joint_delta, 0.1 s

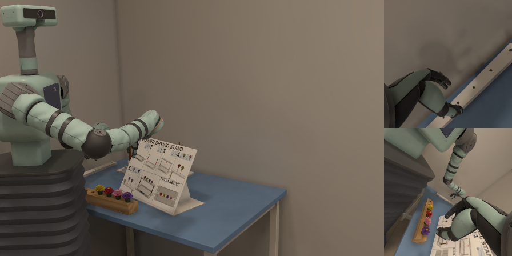R joints 58 30 -57 90 137 -86 -40, 350 26 306, -18 20 -96, -52 81 26, 15, tips 13 20 104, 13 59 105, 6 36 62. L joints -2 22 67 73 7 -105 112, 39 711 95, 0 -1 -100, 84 -54 0, 49, tips 13 -8 105, 20 -70 105, 6 -70 105. Torso joints 432. Base. Camera 551 -1570 746, 3 98 -21, 100 -3 -2

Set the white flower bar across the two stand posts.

Rt500500500i500500500m500500500 L493514490454494542502501t500500500i500500500m500500500
